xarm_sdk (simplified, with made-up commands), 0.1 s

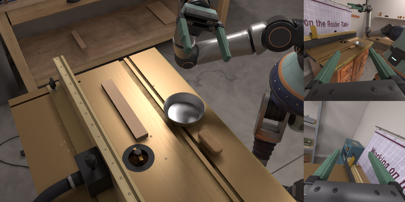R 392 -417 419, 94 33 -7, 34 -88 32, 80. L 436 113 236, -20 -98 -7, -96 18 22, 80. Camera 909 -382 824, -64 -20 -74, -28 96 -2
right.set_servo_cartesian([392.0, -417.3, 419.1, 102.2, -70.7, 98.0])
right.set_gripper_position(850)
left.set_servo_cartesian([435.7, 113.2, 235.7, 107.1, -76.4, -28.2])
left.set_gripper_position(850)

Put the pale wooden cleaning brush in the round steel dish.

pass
